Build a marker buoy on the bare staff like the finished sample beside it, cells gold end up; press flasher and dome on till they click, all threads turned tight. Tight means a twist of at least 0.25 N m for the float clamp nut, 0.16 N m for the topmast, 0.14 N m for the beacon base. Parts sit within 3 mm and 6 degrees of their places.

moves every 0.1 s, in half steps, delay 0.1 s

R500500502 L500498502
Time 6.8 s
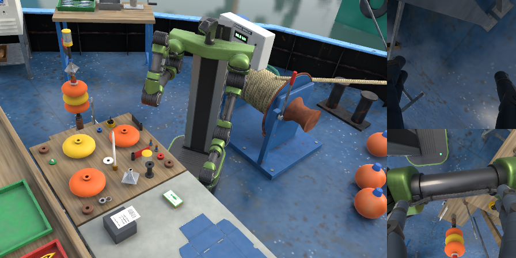C539 R481757708500600500470500405126t500425646i512574647m488574647e467781662 L550907564486588454526548584126t500575645i512426647m488426647e580840657

R498490500506500499500 L514500505492498503500
R496478496514502495500 L533502511481494506500
R493458493531504491500 L571496514465488511500
R489438491548506484500 L609480512449482514500
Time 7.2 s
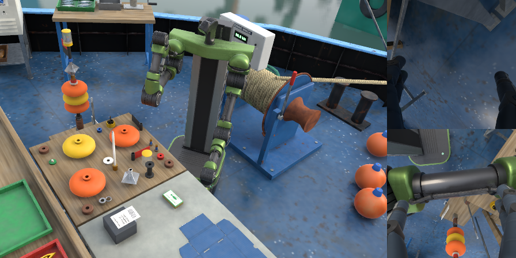C539 R480755707502600507469507405126t500425646i512574647m488574647e466781662 L554907565485584448523555581126t500575645i512426647m488426647e583845663

R485420487562506477500 L638458508438476515500
R481406482577506473500 L650438507434474514500
R480400474583506467500 L652420511435472510500
R479396466586504461500 L647410515437472509500
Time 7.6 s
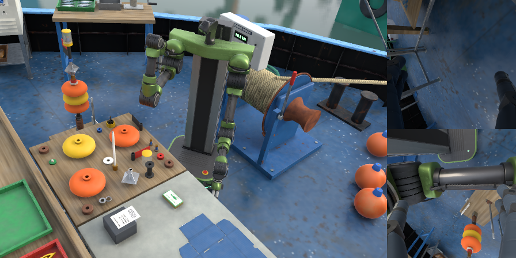C539 R478741705515590542470544416126t500425646i512574647m488574647e463785663 L576899565488562422509579561126t500575645i512426647m488426647e594858683

R478394454584504453500 L643402523439474505500
R479394442581504447500 L636396528442474503500
R480398428574508438500 L631390536444474501500
R481400416568512432500 L625386541446474501500
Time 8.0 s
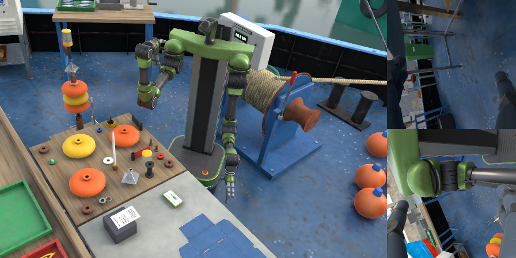C539 R476727699533562571482578440126t500425646i512574647m488574647e461789665 L595886568497538408501592538126t500575645i512426647m488426647e598862696

R481404402563518427500 L618384549446476499500
R475408391559524425500 L614382554448476497500
R470414379557530427500 L607380562450476496500
R463418368557536427500t500501500i500499500m500499500 L603378567450476494500
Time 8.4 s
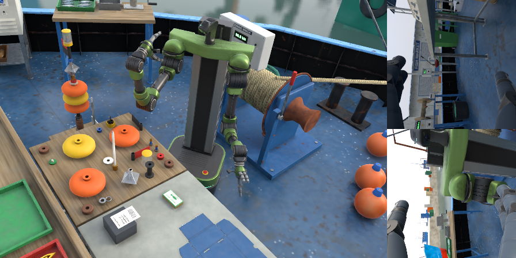C539 R473709682558513581515595474126t500425646i512574647m488574647e458796668 L615865576511508401499600508126t500575645i512426647m488426647e599865713

R454424355558540431500t500509500i500491500m500491500 L596378573453478492500
R447432347558544433500t500512500i500488500m500488500 L591378578453478492500
R440442338560546439500t500511500i500489500m500489500 L585376584455478490500
R432454333559548443500t500511499i500490499m500490499 L578376589455478490500
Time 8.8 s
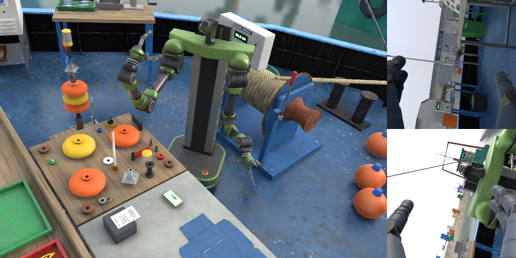C539 R467698662569472567542590494112t500435646i512564647m488564647e457799669 L628848586521487403503599487126t500575645i512426647m488426647e598865721

R427466331559550449500t500511500i500489500m500489500 L572376595455478488500
R423476331558552453500t500511500i500489500m500489500 L567376600455478486500
R418488332558552457500t500512500i500488500m500488500 L561376604457478486500
R414498334560552461500t500511500i500489500m500489500 L555376607457478484500
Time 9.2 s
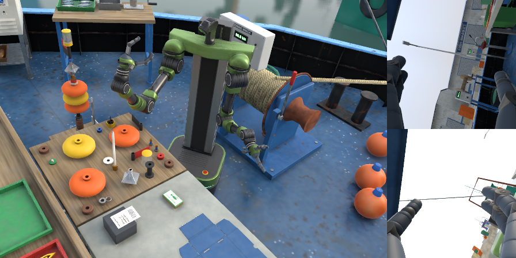C539 R456692635570437534565576506086t500448646i512551647m488551647e455802671 L639829601529463412512593465126t500575645i512426647m488426647e595864731

R412510336559552467500t500504500i500497500m500497500 L545388600461480487500
R410520339561550469500t500518498i500487499m500487499 L534406587467482487500
R405532343563548473500t500504500i500497500m500497500 L523434562477488492500
R403542347564544476500t500519497i500485498m500485498 L513462537486492495500
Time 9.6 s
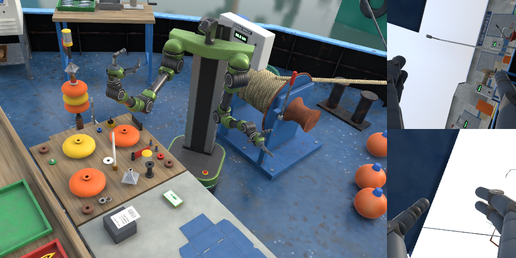C539 R441694605559420488581559508058t500464645i512539646m488539646e453803672 L646811617534444425524583449126t500575645i512426647m488426647e589862739

R398552355567538474500t500494500i500502500m500502500
R394562360569528472500
R391572370571520466500i500507501m500507501
R388580378574512462500 L502498502
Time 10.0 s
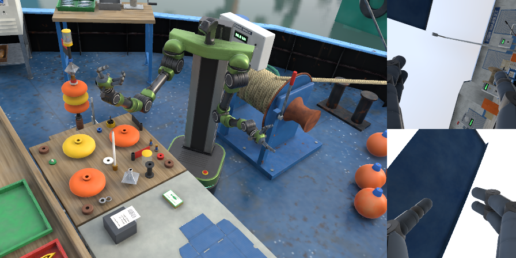C539 R425703581543424451589544512063t500459645i512539647m488539647e451801673 L647809619535442427525581447126t500575645i512426647m488426647e588862740

R385590388576510458500
R383602395580508453500
R383616409584510453500
R388632424588512454500
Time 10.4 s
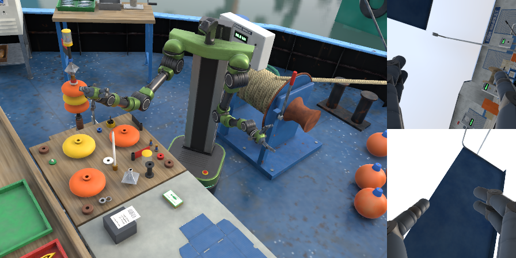C539 R409717564527440425596520519066t500458645i512541647m488541647e448799673 L647808619535442427525581447126t500575645i512426647m488426647e588862740

R398642447591520466500
R408650468594526482500
R418652493597528498500
R422656515600526507500
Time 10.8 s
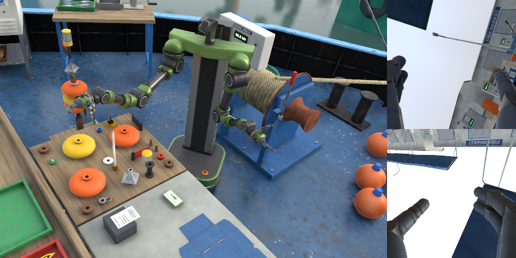C539 R393740554511479403599496512066t500458645i512541647m488541647e445794674 L647808619535441427525581447126t500575645i512426647m488426647e588862740

R426656542601524511500
R430656564604522509500
R440652589602520507500
R448646610602518501500
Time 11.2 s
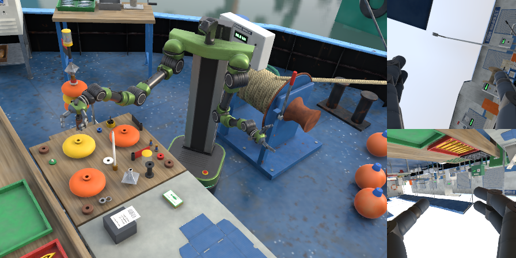C539 R381765560498531405600499498066t500458645i512541647m488541647e442790675 L647808619535441427525581447126t500575645i512426647m488426647e588862740

R459634627599514497500
R470622638595512492500
R482602635585510489500
R493580624575508489500
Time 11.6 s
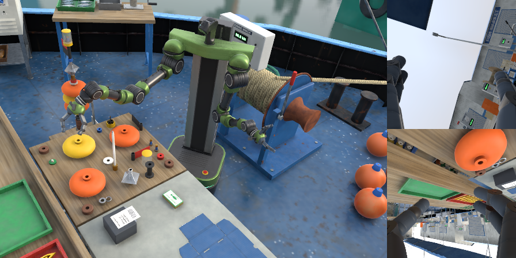C539 R373788579492574433600502490066t500458645i512541647m488541647e440788676 L647808619535441427525581447126t500575645i512426647m488426647e588862740

R500554594555506489500
R503530558
hold
R503502512506502499500
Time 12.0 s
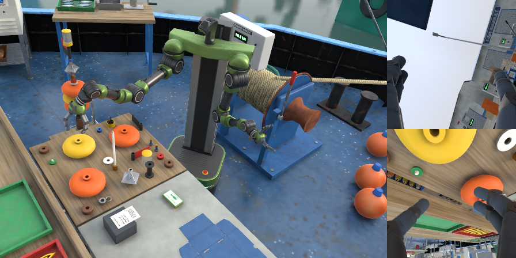C539 R373797594495590457599500487066t500458645i512541647m488541647e438787677 L647808619535442427525581447126t500575645i512426647m488426647e588862740

hold
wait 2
R502498500
hold
L504498502
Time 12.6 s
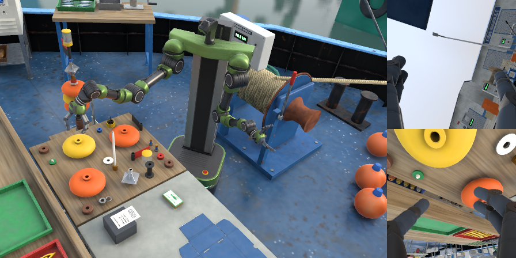C539 R373797594495591458599500487066t500458645i512541647m488541647e438787677 L647808619535442427525581447126t500575645i512426647m488426647e588862740

hold
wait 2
L502500502
B504497497
B514490490
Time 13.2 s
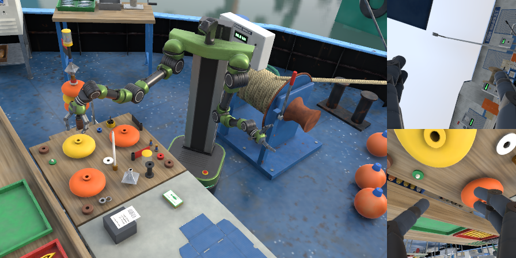C539 R373797594495591458599500487066t500458645i512541647m488541647e438787677 L647808619535441427525581447126t500575645i512426647m488426647e588862740

B527481481
B538473473
B545468469
B545467468
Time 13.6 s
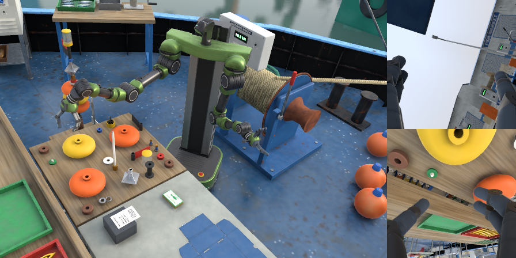C539 R357796596492591458598500482066t500458645i512541647m488541647e426787675 L632809608532442425523581446126t500575645i512426647m488426647e578862731

B540471472
B530478478
B517488487
hold
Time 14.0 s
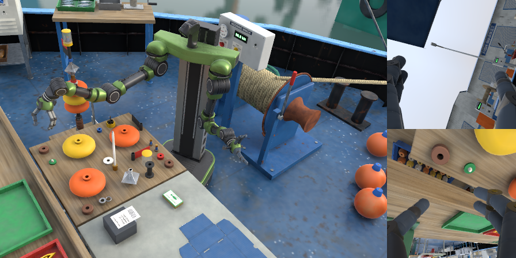C539 R324798600489591459596499473066t500458645i512541647m488541647e400787674 L599808588525441423518581444126t500575645i512426647m488426647e557862716

hold
hold
hold
hold
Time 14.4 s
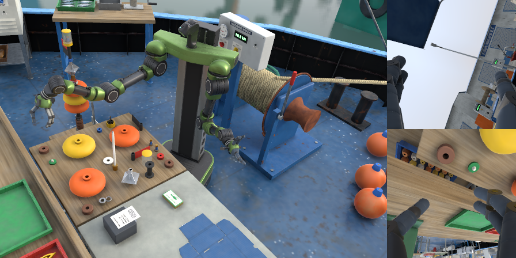C539 R325796601489590459596500473066t500458645i512541647m488541647e401787674 L600808588525441423518581444126t500575645i512426647m488426647e558862716

hold
hold
hold
hold
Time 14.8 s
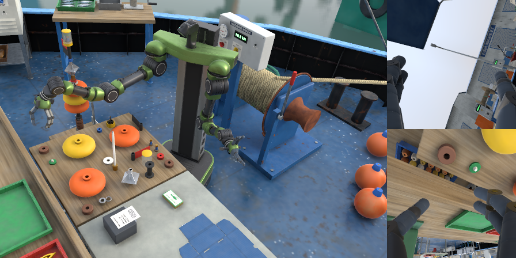C539 R324797601489591459596500473066t500458645i512541647m488541647e401787674 L599808588525442423518581444126t500575645i512426647m488426647e558862716

hold
hold
R502526502
R502558502
R500594502
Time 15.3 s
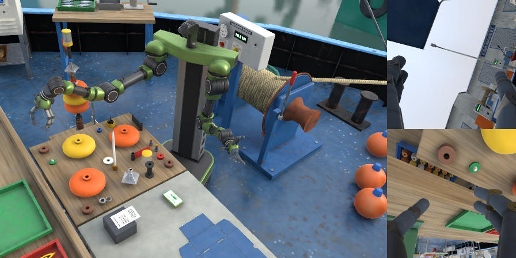C539 R324798601489591459596500473066t500458645i512541647m488541647e401787674 L599808588525442423518581444126t500575645i512426647m488426647e558862716

R500612502
R500616504
R500608504
R502590504
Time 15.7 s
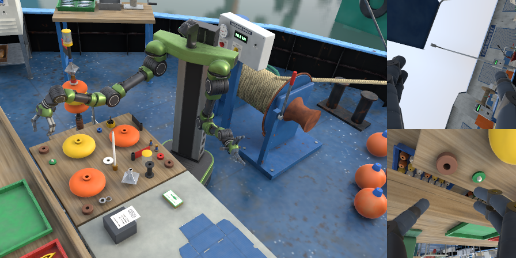C539 R324813601489591459596500473066t500458645i512541647m488541647e402797676 L599808588525442423518581444126t500575645i512426647m488426647e558862716

R502572504
R502546502
hold
hold
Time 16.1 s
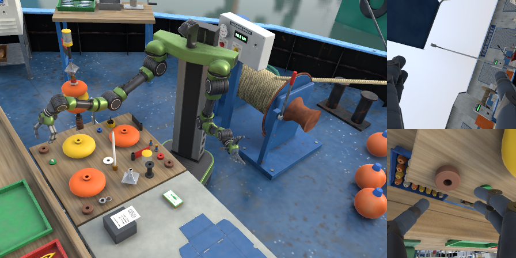C539 R324826601489591459596500473066t500458645i512541647m488541647e404805678 L599808588525442423518581444126t500575645i512426647m488426647e558862716

R502502502
hold
hold
hold
hold
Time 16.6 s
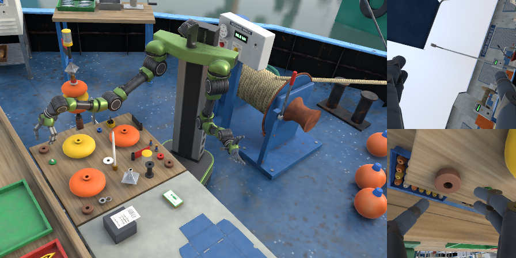C539 R324827602489591459596500473066t500458645i512541647m488541647e404805678 L599808588525442423518581444126t500575645i512426647m488426647e558862716

R504496502
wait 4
R500510502
R496524502
R494538499
R492544497
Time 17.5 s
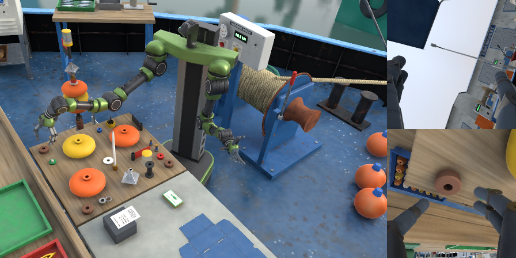C539 R323830602489591459596500473066t500458645i512541647m488541647e404806678 L599808588525442423518581444126t500575645i512426647m488426647e558862716

R493544493
R493542491
R495536492
R497530492
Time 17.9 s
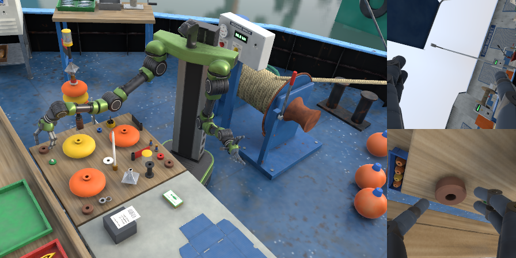C539 R322837600489591459596500473066t500458645i512541647m488541647e404806678 L599808588525442423518581444126t500575645i512426647m488426647e558862716

R499524494
R499518494
R500512496
hold
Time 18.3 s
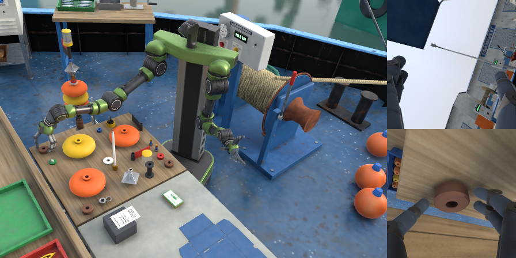C539 R321841599489591459596500473066t500458645i512541647m488541647e404806678 L599808588525442423518581444126t500575645i512426647m488426647e558862716

hold
Rt500504501i500496500m500496500
Rt500505501i500495500m500495500
Rt500505500
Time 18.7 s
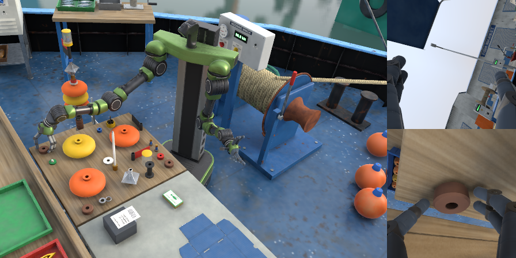C539 R321841599489591459596500473063t500459646i512539647m488539647e404805678 L599808588525442423518581444126t500575645i512426647m488426647e558862716

Rt500505500i500495500m500495500
Rt500505500i500495500m500495500
Rt500505500i500495500m500495500
Rt500505500i500495500m500495500
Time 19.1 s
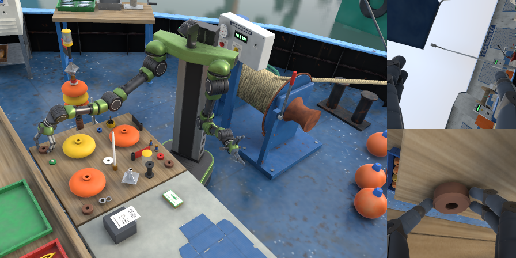C539 R321841599489591459596500473050t500466646i512533647m488533647e404806678 L599808588525442423518581444126t500575645i512426647m488426647e558862716

Rt500500499i500495500m500495500
Rt500501500i500499500m500499500
Rt500515496i500489497m500489497
Rt500530490i500479494m500479494
Rt500538483i500471490m500472490
Rt500537484
Ri500470490m500471490
